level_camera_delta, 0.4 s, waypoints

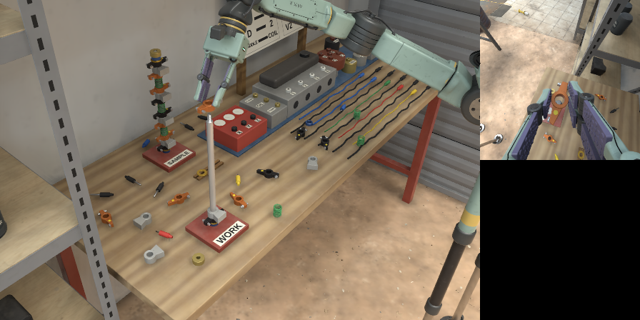R -66 548 947, -31 76 -57, -91 -7 40, 27. Base. Camera 1674, 0 61 79, 100 0 0

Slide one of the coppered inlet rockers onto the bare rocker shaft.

R500642502499500499496 B500500500
